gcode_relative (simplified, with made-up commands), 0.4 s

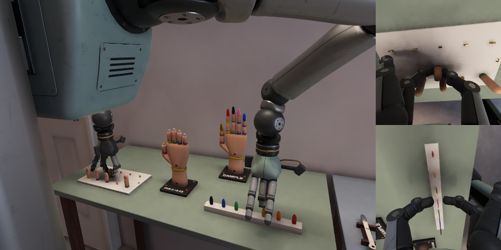R 360 -320 68, -9 0 -100, -100 1 9, 16, tips 0 -18 129, 23 103 129, 0 16 131, -23 103 129. L 398 288 35, 0 0 -100, -17 -99 0, 10, tips 0 14 143, 23 -92 138, 0 -14 146, -23 -92 138. Base. Camera -251 -394 473, 86 43 -27, 43 -90 -5

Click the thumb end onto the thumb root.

T1 G91 G1 X0.0 Y0.0 Z0.0 A0.0 B0.0 C0.0 S15.4
T2 G91 G1 X5.4 Y-20.1 Z37.1 A0.0 B0.0 C4.3 S0.5
T2 M100 (index) 0.0 4.0 2.0
T2 M100 (ring) 0.0 3.1 1.5
